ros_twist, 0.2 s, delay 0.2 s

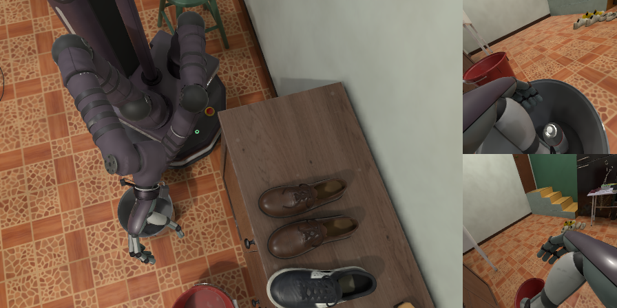R 448 -551 850, 72 -26 -64, -34 -94 -1, 80, tips 15 -5 140, 21 90 141, 4 89 141, -12 90 136, -27 93 120. L 189 -499 266, -22 -14 -96, -57 82 1, 88, tips 15 9 140, 21 -93 141, 4 -93 141, -13 -94 136, -27 -97 121. Camera 578 -509 1793, -10 27 -96, 87 48 4

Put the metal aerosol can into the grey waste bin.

right_twist: {linear: {x: 0.000, y: 0.000, z: 0.000}, angular: {x: 0.00, y: 0.00, z: 0.00}}
right_gripper: {position: 0.080}
right_thumb: {thumb_x: 0.000, thumb_y: 0.000, thumb_z: 0.000}
right_index: {index_x: 0.000, index_y: 0.000, index_z: 0.000}
right_middle: {middle_x: 0.000, middle_y: 0.000, middle_z: 0.000}
right_ring: {ring_x: 0.000, ring_y: 0.000, ring_z: 0.000}
right_little: {little_x: 0.000, little_y: 0.000, little_z: 0.000}
left_twist: {linear: {x: -0.001, y: 0.000, z: 0.215}, angular: {x: 0.00, y: 0.00, z: 0.00}}
left_gripper: {position: 0.101}
left_thumb: {thumb_x: 0.000, thumb_y: 0.015, thumb_z: 0.000}
left_index: {index_x: 0.000, index_y: -0.014, index_z: 0.000}
left_middle: {middle_x: 0.000, middle_y: -0.014, middle_z: 0.000}
left_ring: {ring_x: 0.000, ring_y: -0.014, ring_z: 0.000}
left_little: {little_x: 0.000, little_y: -0.006, little_z: 0.000}
